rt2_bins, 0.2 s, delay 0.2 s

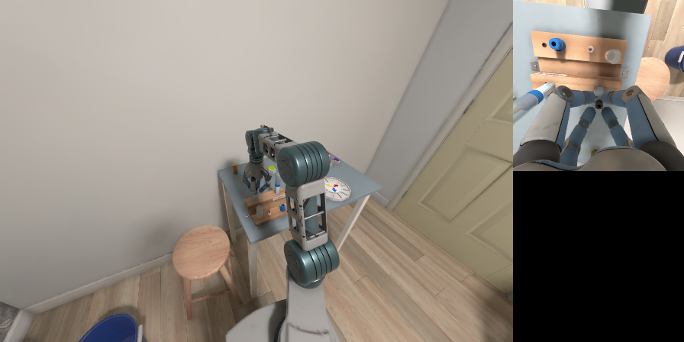R 596 -29 114, 0 0 -100, 53 85 0, 22, tips 0 -21 157, 21 0 157, 0 21 157, -20 0 157. Base. Camera 23 139 671, 76 -22 -60, -28 -96 0

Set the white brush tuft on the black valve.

0 128 128 131 128 128 126 207 128 128 128 128 128 128 128 128 128 128 128 128 128 128 128
